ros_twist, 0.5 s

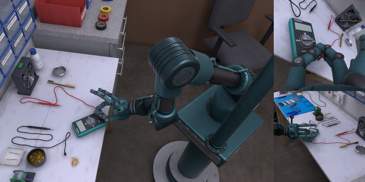R 352 471 814, 66 62 -43, 71 -33 63, 0, tips 0 -5 145, 35 92 137, 12 2 147, -12 3 147, -35 93 137. Camera -127 763 1654, 43 -46 -77, -64 -76 9

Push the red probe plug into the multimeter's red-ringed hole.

twist: {linear: {x: -0.002, y: -0.002, z: -0.009}, angular: {x: 0.00, y: 0.00, z: 0.00}}
gripper: {position: 0.000}
thumb: {thumb_x: 0.000, thumb_y: -0.001, thumb_z: -0.002}
index: {index_x: 0.000, index_y: 0.003, index_z: 0.000}
middle: {middle_x: 0.000, middle_y: -0.001, middle_z: -0.001}
ring: {ring_x: 0.000, ring_y: 0.000, ring_z: 0.000}
little: {little_x: 0.000, little_y: -0.005, little_z: 0.002}
